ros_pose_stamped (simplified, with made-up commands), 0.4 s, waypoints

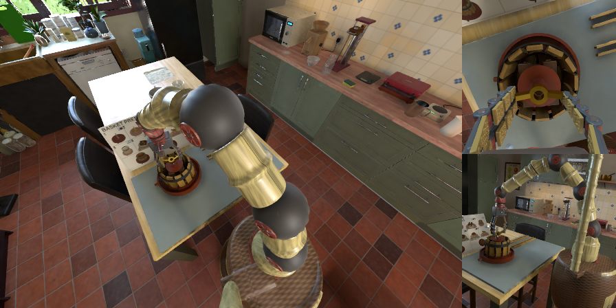R 558 314 221, 0 0 -100, 3 -100 0, 78. Base. Camera 46 172 911, 53 -19 -82, -33 -94 0
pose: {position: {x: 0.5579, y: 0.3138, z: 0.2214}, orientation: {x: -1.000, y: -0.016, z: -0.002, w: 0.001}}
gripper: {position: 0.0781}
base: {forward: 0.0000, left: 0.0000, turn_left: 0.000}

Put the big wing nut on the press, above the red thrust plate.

pose: {position: {x: 0.5588, y: 0.3185, z: 0.2203}, orientation: {x: -0.942, y: 0.337, z: 0.002, w: 0.000}}
gripper: {position: 0.0693}
base: {forward: -0.0001, left: 0.0001, turn_left: 0.000}
